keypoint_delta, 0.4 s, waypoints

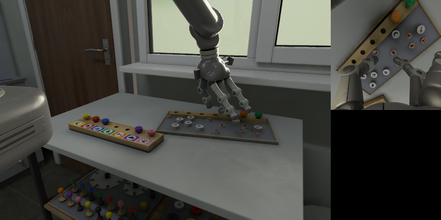R 172 266 751, 17 98 9, 48 -1 -88, 40, tips 0 -33 176, 30 125 157, 0 31 178, -30 125 157. Base. Camera 351, -1 35 94, 100 2 0

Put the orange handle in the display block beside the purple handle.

R622509531481498498502499525t500500500i500500500m500500500r500500500 B500500500
